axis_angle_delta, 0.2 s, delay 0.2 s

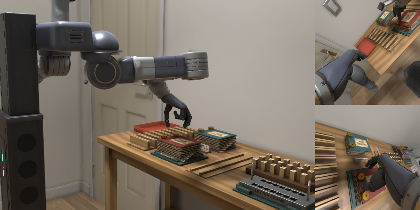R 491 -72 110, 1 0 -100, 81 -58 0, 55, tips 15 12 124, 24 82 126, 6 82 125, -10 40 66, -22 39 59. L 307 276 258, -12 0 -99, -96 24 12, 96, tips 15 12 123, 21 -106 124, 4 -106 125, -13 -107 122, -28 -104 102. Base. Camera -396 -1170 443, 57 80 -18, 81 -58 2

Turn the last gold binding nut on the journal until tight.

right position: -2.5 -6.2 5.6; rotation: -0.01 0.00 1.00 14.0; gripper: 5.5; thumb: 0.0 0.0 0.0; index: 0.0 0.1 0.0; middle: 0.0 0.0 0.0; ring: 0.0 0.0 0.0; little: 0.0 0.0 0.0
left position: 0.0 0.0 0.0; rotation: 0.40 0.85 -0.35 0.1
base: 0.0 0.0 0.0
